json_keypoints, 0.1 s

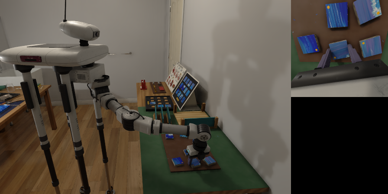R 858 -194 21, -10 18 -98, 88 48 0, 49. Base. Camera 781 -1004 725, -21 90 -38, 97 22 -2
{"arm": {"points": [869.2, -216.4, 138.1, 827.3, -211.1, 20.5, 887.8, -177.7, 20.8]}, "base": [0.0, 0.0, 0.000]}

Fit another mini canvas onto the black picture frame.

{"arm": {"points": [869.9, -215.6, 152.1, 832.2, -208.0, 34.6, 884.1, -179.2, 34.8]}, "base": [0.1, 0.0, 0.000]}
